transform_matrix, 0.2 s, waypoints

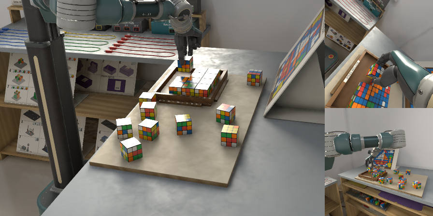R 468 -28 111, 0 -1 -100, -3 100 -1, 38, tips 15 20 124, 24 73 126, 7 73 125, -10 42 56, -22 42 51. Base. Camera 942 -1360 657, -35 82 -46, 93 36 -6
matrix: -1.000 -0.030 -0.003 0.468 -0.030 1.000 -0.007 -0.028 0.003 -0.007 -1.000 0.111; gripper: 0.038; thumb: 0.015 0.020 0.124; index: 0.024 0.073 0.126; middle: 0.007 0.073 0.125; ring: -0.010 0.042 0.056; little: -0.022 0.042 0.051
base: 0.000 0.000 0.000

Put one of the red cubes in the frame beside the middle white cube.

matrix: -1.000 -0.022 -0.004 0.466 -0.022 1.000 0.003 -0.024 0.004 0.003 -1.000 0.096; gripper: 0.023; thumb: 0.016 0.032 0.122; index: 0.024 0.066 0.124; middle: 0.006 0.068 0.124; ring: -0.011 0.042 0.056
